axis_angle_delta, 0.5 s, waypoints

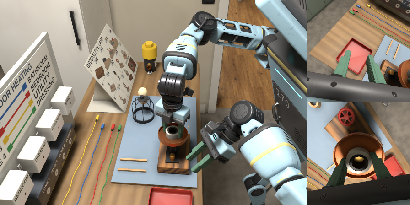R 526 -21 177, -1 0 -100, -74 67 0, 51. L 506 177 239, 70 7 -71, 9 -100 -1, 35. Base. Camera 680 700 927, -10 -76 -64, -99 16 -4

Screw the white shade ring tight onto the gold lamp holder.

right position: 0.1 0.1 -0.1; rotation: 0.01 -0.01 -1.00 66.9; gripper: 3.9
left position: 0.0 0.0 0.0; rotation: -0.58 -0.35 -0.74 0.6
base: 0.0 0.0 0.0
